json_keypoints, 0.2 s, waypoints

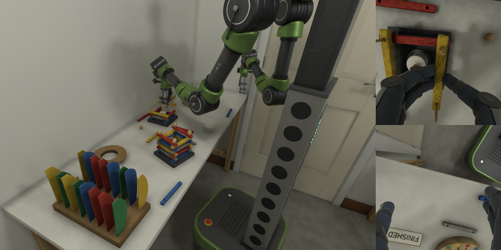R 345 -451 902, 0 0 -100, -54 84 0, 126, tips 0 -75 145, 12 75 147, -12 74 147. L 576 44 879, 0 0 -100, 23 -97 -1, 8, tips 0 14 144, 12 -11 147, -12 -11 146. Base. Camera -204 877 1381, 52 -70 -50, -78 -62 5
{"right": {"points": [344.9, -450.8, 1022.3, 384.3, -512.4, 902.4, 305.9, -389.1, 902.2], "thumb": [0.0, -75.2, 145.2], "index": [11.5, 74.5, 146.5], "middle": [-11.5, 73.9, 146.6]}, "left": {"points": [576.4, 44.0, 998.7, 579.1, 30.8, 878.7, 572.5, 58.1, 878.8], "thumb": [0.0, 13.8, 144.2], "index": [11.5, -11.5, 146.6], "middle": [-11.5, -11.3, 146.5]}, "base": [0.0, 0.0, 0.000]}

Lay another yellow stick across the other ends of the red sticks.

{"right": {"points": [345.0, -450.6, 1022.3, 384.3, -512.2, 902.4, 306.1, -389.1, 902.2], "thumb": [0.0, -75.1, 145.3], "index": [11.5, 74.4, 146.6], "middle": [-11.5, 73.4, 146.7]}, "left": {"points": [576.2, 44.4, 969.6, 578.3, 35.1, 849.6, 573.6, 54.5, 849.7], "thumb": [0.0, -5.4, 135.2], "index": [11.5, 4.5, 139.6], "middle": [-11.5, 4.1, 139.6]}, "base": [0.1, 0.0, 0.000]}
